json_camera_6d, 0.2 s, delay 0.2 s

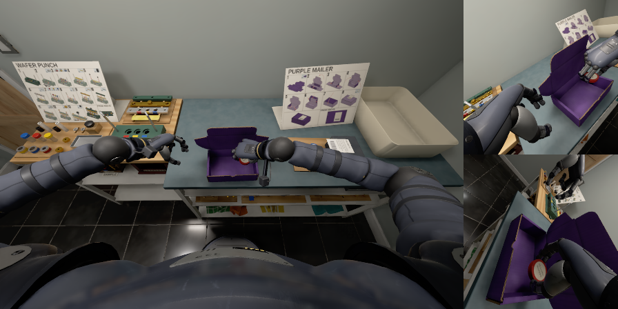R 53 20 660, 6 27 96, -94 -31 15, 42, tips 14 17 124, 23 73 126, 6 76 125, -10 42 56, -22 41 51. L -189 4 589, 35 53 77, -29 85 -44, 40, tips 15 -19 124, 23 -75 126, 6 -74 125, -10 -41 66, -21 -39 59. Base. Head 0 57. Camera 1548, 0 -54 -84
{"right": {"position": [0.053, 0.020, 0.660], "rotation": [-0.334, 0.912, -0.237, -0.940, -0.306, 0.150], "gripper": 0.042, "thumb": [0.014, 0.017, 0.124], "index": [0.023, 0.073, 0.126], "middle": [0.006, 0.076, 0.125], "ring": [-0.010, 0.042, 0.056], "little": [-0.022, 0.041, 0.051]}, "left": {"position": [-0.189, 0.004, 0.589], "rotation": [0.889, 0.071, -0.453, -0.293, 0.848, -0.442], "gripper": 0.040, "thumb": [0.015, -0.019, 0.124], "index": [0.023, -0.075, 0.126], "middle": [0.006, -0.074, 0.125], "ring": [-0.010, -0.041, 0.066], "little": [-0.021, -0.039, 0.059]}, "base": [0.000, 0.000, 0.000], "head": [-0.001, 0.996]}

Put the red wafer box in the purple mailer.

{"right": {"position": [-0.020, 0.025, 0.666], "rotation": [-0.201, 0.929, -0.310, -0.978, -0.173, 0.114], "gripper": 0.027, "thumb": [0.016, 0.030, 0.122], "index": [0.023, 0.066, 0.124], "middle": [0.006, 0.070, 0.124], "ring": [-0.011, 0.042, 0.056], "little": [-0.022, 0.041, 0.051]}, "left": {"position": [-0.189, 0.004, 0.589], "rotation": [0.889, 0.068, -0.452, -0.291, 0.847, -0.444], "gripper": 0.040, "thumb": [0.015, -0.019, 0.124], "index": [0.024, -0.074, 0.126], "middle": [0.006, -0.075, 0.125], "ring": [-0.010, -0.041, 0.066], "little": [-0.021, -0.040, 0.059]}, "base": [0.000, 0.000, 0.000], "head": [-0.001, 0.995]}
